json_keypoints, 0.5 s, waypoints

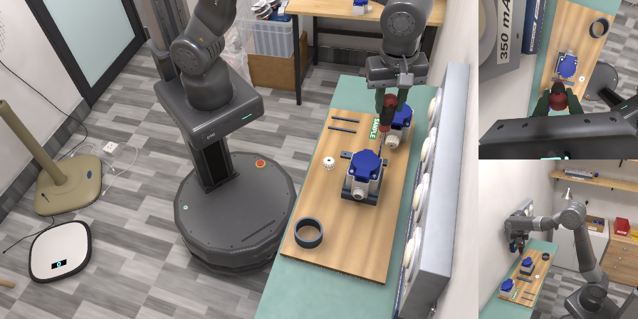R 564 216 1093, 0 0 -100, -55 -84 0, 31. Base. Camera 1000 -320 1750, -60 23 -77, 52 84 -15
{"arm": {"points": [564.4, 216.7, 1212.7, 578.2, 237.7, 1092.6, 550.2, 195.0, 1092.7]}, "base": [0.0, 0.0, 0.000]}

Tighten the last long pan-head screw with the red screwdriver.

{"arm": {"points": [563.5, 217.4, 1213.1, 558.0, 226.2, 1093.2, 567.3, 208.5, 1093.1]}, "base": [-0.1, 0.1, 0.000]}
